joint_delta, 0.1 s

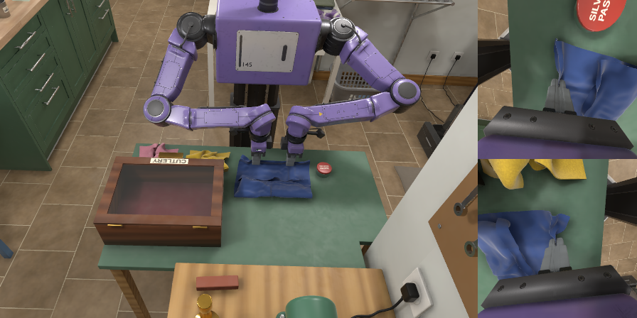R joints 48 26 99 118 -86 -120 38, 319 -15 26, -1 0 -100, -100 1 1, 2. L joints 65 47 83 128 -88 -98 25, 322 110 26, -1 0 -100, 100 0 -1, 2. Torso joints 834. Base. Camera 1150 -117 931, -68 3 -73, 0 100 4

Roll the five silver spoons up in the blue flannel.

R530496520494572473511501 L528499523497574470497498 B500500500
